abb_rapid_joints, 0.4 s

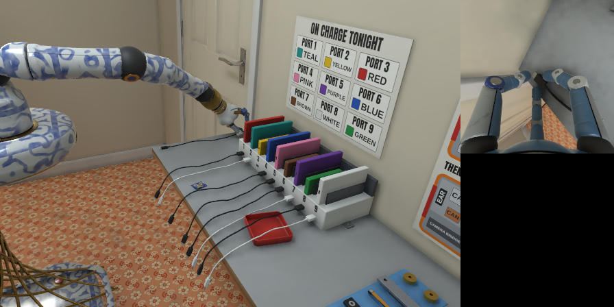R joints 9 88 44 48 77 -26 66, 844 81 799, 71 0 -71, -71 0 -71, 25, tips 0 -21 147, 18 9 146, -18 9 146. Torso joints 578. Base. Camera 201 -1005 1367, 42 77 -47, 89 -46 4
MoveAbsJ [9.0,88.3,44.3,47.7,77.4,-25.9,65.7], vmax, fine, tool0;
g_MoveTo 24.9;
Set_thumb [0.0,-21.0,146.5];
Set_index [18.1,9.1,145.9];
Set_middle [-18.0,9.2,145.7];
Set_torso [577.9];
Set_base [0.0,0.0,0.0];

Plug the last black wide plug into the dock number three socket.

MoveAbsJ [8.9,88.5,44.3,47.3,77.5,-25.9,65.5], vmax, fine, tool0;
g_MoveTo 14.2;
Set_thumb [0.0,-13.5,146.9];
Set_index [12.8,7.6,146.7];
Set_middle [-13.7,7.9,147.0];
Set_base [-0.1,0.0,0.0];
